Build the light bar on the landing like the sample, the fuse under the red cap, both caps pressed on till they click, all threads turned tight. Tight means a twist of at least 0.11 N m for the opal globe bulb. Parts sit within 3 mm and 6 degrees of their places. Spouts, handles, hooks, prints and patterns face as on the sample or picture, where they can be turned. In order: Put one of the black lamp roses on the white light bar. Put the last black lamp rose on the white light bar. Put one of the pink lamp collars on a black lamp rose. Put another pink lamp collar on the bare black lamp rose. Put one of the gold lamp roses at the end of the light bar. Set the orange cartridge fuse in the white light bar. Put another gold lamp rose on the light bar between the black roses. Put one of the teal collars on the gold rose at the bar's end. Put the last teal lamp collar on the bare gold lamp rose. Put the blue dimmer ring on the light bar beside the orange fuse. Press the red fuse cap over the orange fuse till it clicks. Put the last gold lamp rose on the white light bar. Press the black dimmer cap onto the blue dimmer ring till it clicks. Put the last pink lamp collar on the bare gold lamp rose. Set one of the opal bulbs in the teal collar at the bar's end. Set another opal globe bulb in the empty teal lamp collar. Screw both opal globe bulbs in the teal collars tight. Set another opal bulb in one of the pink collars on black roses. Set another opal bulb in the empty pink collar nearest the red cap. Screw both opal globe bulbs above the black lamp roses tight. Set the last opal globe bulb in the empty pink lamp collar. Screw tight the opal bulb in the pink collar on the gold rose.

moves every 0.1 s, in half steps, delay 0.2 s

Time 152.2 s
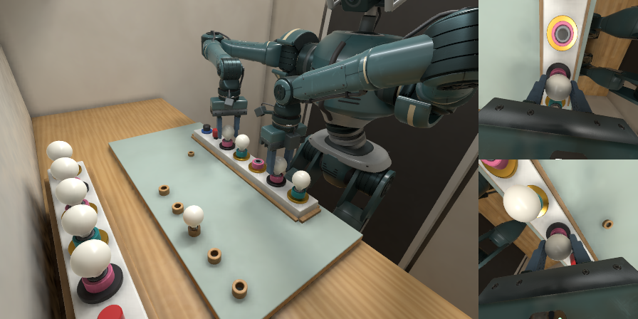C531 R494595438500600499401500483044e475535511 L532595391501600501591499541044e573510337

R500500500500608500497 L500500500500610500500
R500500500500608500500 L500500500501610502497
R501500502500608500500 L500500500501610502500
R501500502500608500500e500498500 L500500500500610500500e499512496
R500500500500608500500 L500500500500608500500
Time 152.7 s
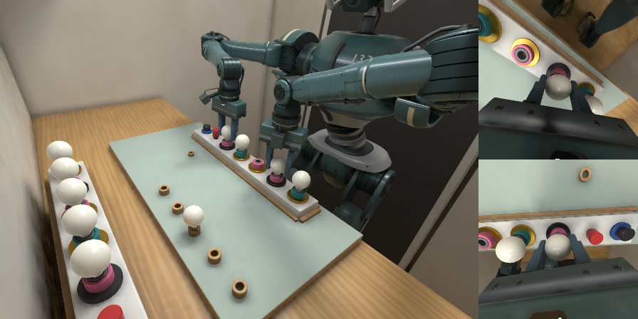C531 R494595438500600499427500568044e475535511 L532595391501600501588500452044e573515334

R500500500500608500500 L502500499501608502500
R500500500500608500500 L502500499500608500500e503508495
R501500502500608500500 L503500501500608500500
R501502502500608500500e501496502 L502500499500610500500
R501502502500606500500 L502500499500608500500
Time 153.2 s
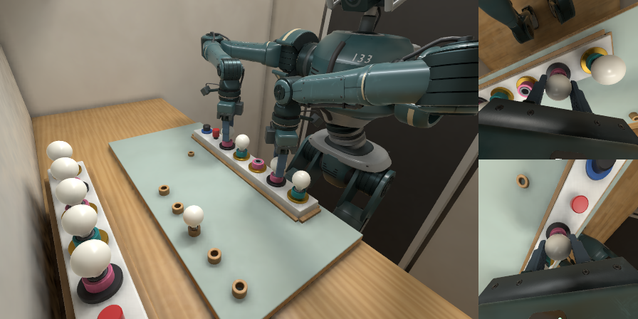C531 R494595438499600499530501595044e475535511 L532595391501600500493500400044e573518333

R500500500500574500500 L502500499500572500500
L500500500500530500500
R501500502500506500505 L501500502500508500506
L501500502
hold
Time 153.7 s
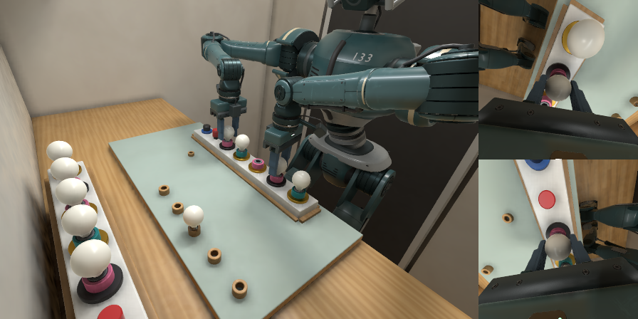C531 R494595438499600499580501560044e475535511 L532595391501600501435501424044e574520332

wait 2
R499500503500502500510 L501500502500500500510
hold
R500500500 L500500500
hold
L499500498500498500500
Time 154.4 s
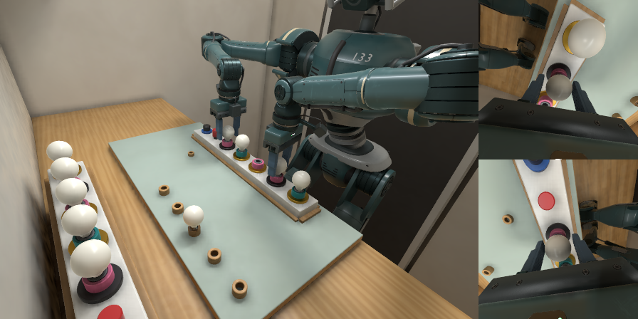C531 R494595438499600499580501559053e475535511 L532595391501600501436501424054e574520332

R500492500 L500500500500464500500
R500478500 L500500500500420500500e498490507
R500456500 L500500500500398500500
R498436501e503472501 L500498500500394500500
R489432512e508470518 L500500500502392499500
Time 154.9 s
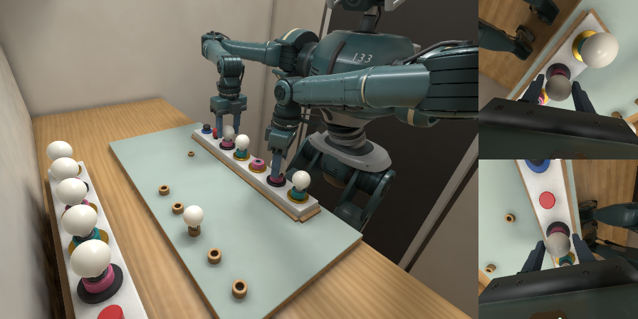C531 R494592438499600499581501559053e475535511 L532596391500600500470500405054e574519332

R481438525500500500516 L500500500500390500500
R479460528 L500500500499392498500e498484507
R483484520 L500500500500392500500
R491498511 L499500498500392500500
L500500500502392499500e500486506
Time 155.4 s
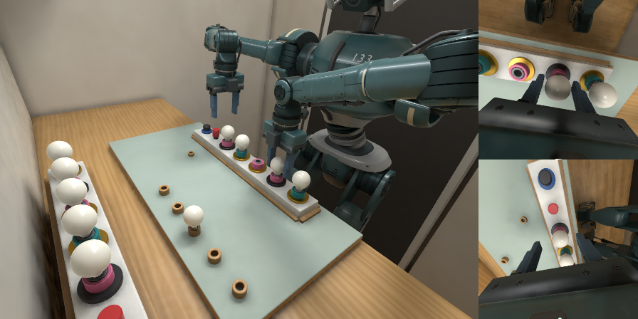C531 R490577443499600499580501559069e477529517 L532595391501600500566500425054e573516334

R500502500 L498500501500392500500
L500498500500396500500
L500490500500430500500
L500476500500472500500
L497452499
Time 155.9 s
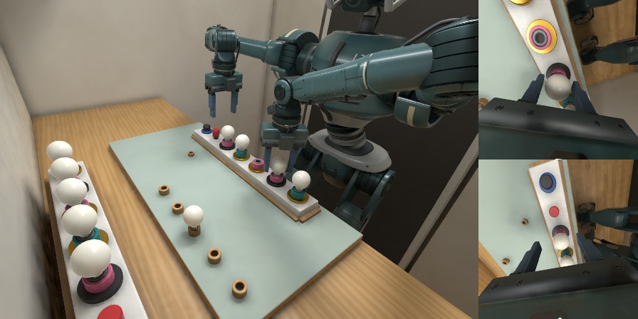C531 R490577444499600499581501559069e478530518 L532595391501600501599499512054e573512335

L494432494500500500500e521464502
L471442476500492500500
L443468453500482500505
L426490440499476498500
L425504436499472498500
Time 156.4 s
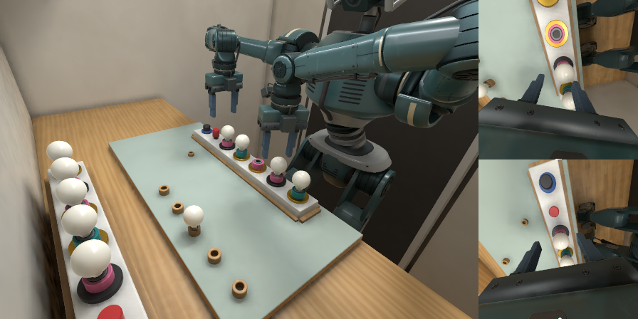C531 R490577444499600499581501559069e478530518 L527582387500600501597500523054e577506335

L425510436498468501500
L423514436499466503500e473516513
L423514436498464501500
L424514438498464501500
L426516438498464501500
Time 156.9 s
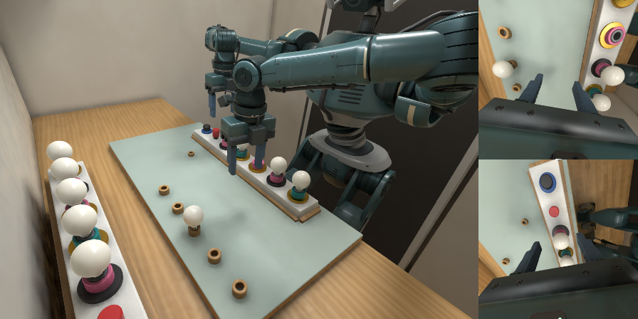C531 R490577444499600499581501559069e478530518 L506583370501600501587499550059e572511337

L425518436499464503500
L429520441499466503500
L435522447498468501500
L452522463498472501500
L472522479499476503500
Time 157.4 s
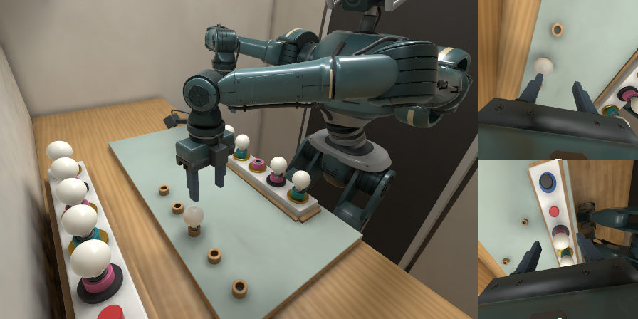C531 R490577444499600499581501559069e478530518 L486588353501600501565499576059e561520344

L489516491498486501500
hold
hold
L500500500501500502500
hold
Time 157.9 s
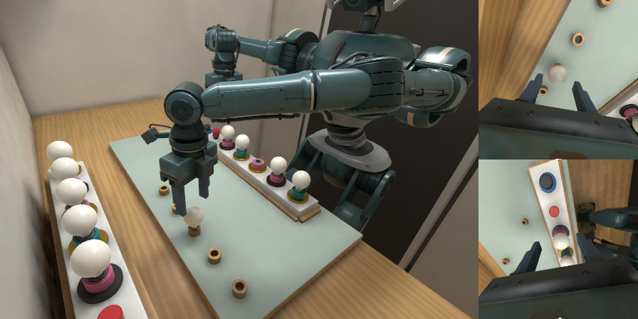C531 R490577444499600499581501559069e478530518 L481592349501600500554499584059e555526350

hold
L499508498
L499520496499500498500
L499534498
L500542500
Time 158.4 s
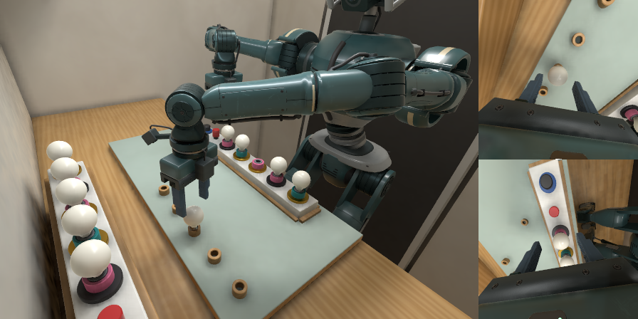C531 R490577444499600499581501559069e478530518 L481593348500600500553499585059e555526349

L500542500
L500534500
L499524503
L500514500
L500506500
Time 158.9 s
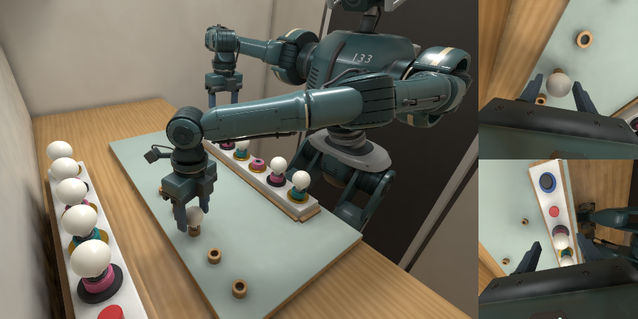C531 R490577444499600499581501559069e478530518 L481603348501600500553499585059e554532350

hold
L500500500500500500482
hold
hold
hold
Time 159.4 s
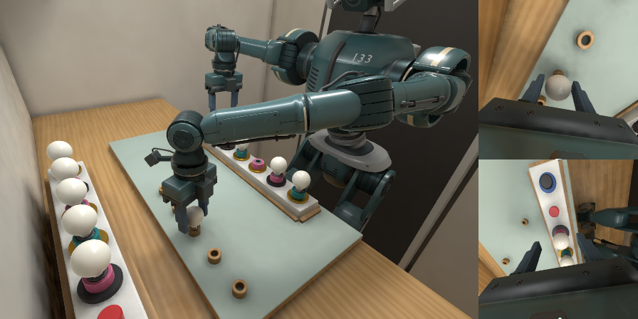C531 R490577444499600499581501559069e478530518 L481604348501600500553499585049e554533351

L500498500
L500488500
L500476500
L504458505
L509444516500498500500
L525450538502490499500
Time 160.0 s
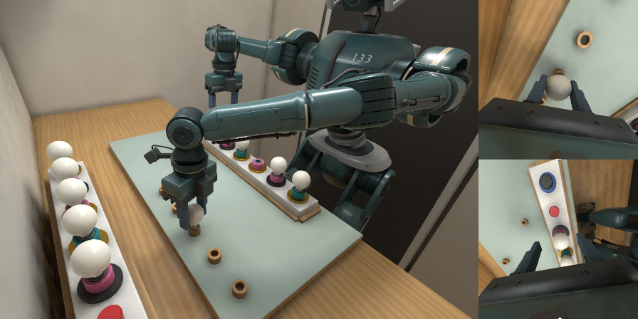C531 R490577444499600499581501559069e478530518 L481602348501600500553499585044e554532350

L540464559502482499500e529444478
L546476571500476500500
L549484575500472500500
L549488575502470499500
L549488575502468499500
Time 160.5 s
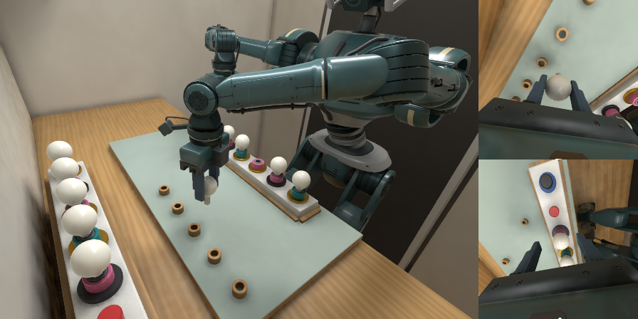C531 R490577444499600499581501559069e478530518 L489590360501600500543500590044e560519346

L549488575502466499500
L549490575500466500500
L549490575500466500500
L548490577501466497500e502462525
L547490575501466497500
